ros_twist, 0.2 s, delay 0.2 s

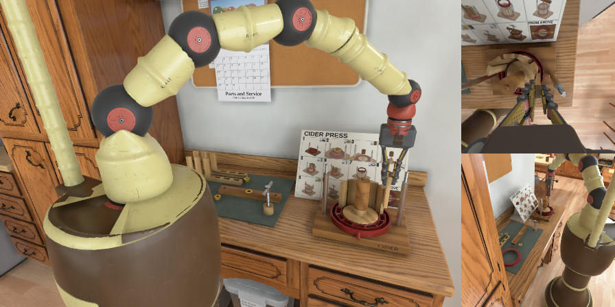R 602 -506 216, 0 2 -100, 14 -99 -2, 11. Base. Camera -343 -541 699, 76 52 -39, 53 -84 -9

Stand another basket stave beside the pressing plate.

twist: {linear: {x: 0.001, y: 0.001, z: -0.046}, angular: {x: 0.00, y: 0.00, z: 0.00}}
gripper: {position: 0.007}
cmd_vel: {linear: {x: 0.000, y: 0.000}, angular: {z: 0.00}}
